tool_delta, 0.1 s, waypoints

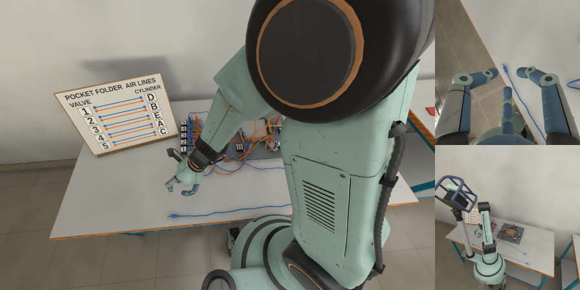R -141 597 171, -50 84 -22, 74 55 39, 38, tips 0 -27 146, 23 13 147, -23 14 147. Base. Head -5 60. Camera 1551, 0 87 50, 100 0 0

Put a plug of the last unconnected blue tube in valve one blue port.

R445519598522505511501t500500500i500500500m500500500 B500500500 E498499
